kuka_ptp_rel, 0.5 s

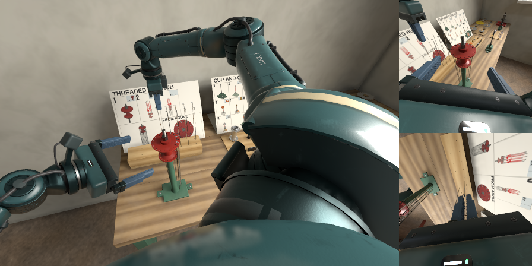R joints 105 56 -119 70 103 -78 -39, 530 -441 279, 0 -1 -100, 77 -64 1, 6. L joints 79 12 -98 93 -44 20 -75, 373 -209 314, -17 -92 -34, -94 25 -21, 110. Torso joints 485. Base. Head -55 43. Camera 76 -68 659, 42 -60 -68, -82 -57 0

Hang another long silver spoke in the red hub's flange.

R: PTP_REL {A1 1.37, A2 0.20, A3 0.61, A4 0.19, A5 -0.08, A6 -1.84, A7 0.08}
R: GRIP(0.3)
L: PTP_REL {A1 0.03, A2 0.03, A3 -0.02, A4 0.07, A5 -0.01, A6 -0.05, A7 0.02}
